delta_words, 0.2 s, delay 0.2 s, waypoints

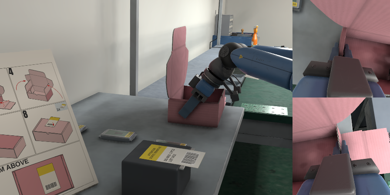R 188 329 1281, -62 76 19, 29 0 96, 7. L 126 318 1061, -55 82 17, 29 0 96, 19. Base. Camera 358, 0 25 97, 100 -2 0

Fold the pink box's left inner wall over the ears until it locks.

R right 1 down 8 tipnear 1 close 2 L left 1 down 1 tipnear 1 close 7 B500500500
